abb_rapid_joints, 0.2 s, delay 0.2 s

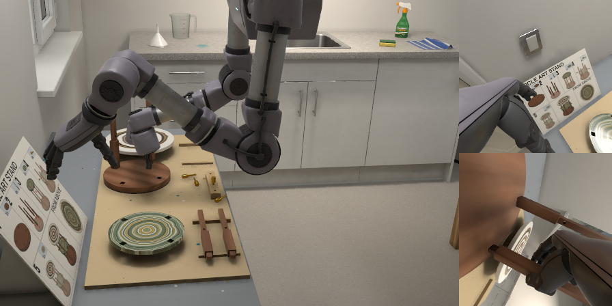R joints -7 5 79 106 80 -155, 283 -461 932, -52 -81 -27, 85 -53 -2, 16, tips 15 30 124, 22 61 125, 5 61 125, -12 43 56, -28 40 51. L joints 0 6 129 21 -97 8, 421 223 1147, -13 -25 -96, -99 13 10, 96, tips 15 12 123, 26 -105 124, 5 -106 125, -16 -106 122, -40 -102 103. Torso joints 784. Base. Camera 292 1302 1629, -15 -91 -39, -99 15 3
T_ROB_R: MoveAbsJ [-7.1,5.2,79.3,106.0,79.9,-155.3], vmax, fine, tool0;
T_ROB_R: g_MoveTo 15.7;
T_ROB_R: Set_thumb [15.4,29.9,124.2];
T_ROB_R: Set_index [21.7,60.7,125.3];
T_ROB_R: Set_middle [5.0,60.5,125.0];
T_ROB_R: Set_ring [-11.8,42.8,55.7];
T_ROB_R: Set_little [-27.7,39.8,50.8];
T_ROB_L: MoveAbsJ [-0.1,5.5,128.8,20.9,-96.5,8.4], vmax, fine, tool0;
T_ROB_L: g_MoveTo 96.0;
T_ROB_L: Set_thumb [15.0,12.0,123.1];
T_ROB_L: Set_index [25.9,-105.4,124.4];
T_ROB_L: Set_middle [5.0,-106.2,125.3];
T_ROB_L: Set_ring [-16.1,-106.4,121.7];
T_ROB_L: Set_little [-39.7,-102.0,103.2];
Set_torso [783.8];
Set_base [0.0,0.0,0.0];

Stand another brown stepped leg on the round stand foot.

T_ROB_R: MoveAbsJ [-5.7,5.0,75.5,105.3,79.1,-152.8], vmax, fine, tool0;
T_ROB_R: g_MoveTo 1.1;
T_ROB_R: Set_thumb [20.3,64.0,109.1];
T_ROB_R: Set_index [19.7,41.8,117.4];
T_ROB_R: Set_middle [5.0,43.9,116.4];
T_ROB_R: Set_ring [-11.7,42.9,55.6];
T_ROB_R: Set_little [-27.4,39.9,50.7];
Set_base [0.0,0.1,0.0];
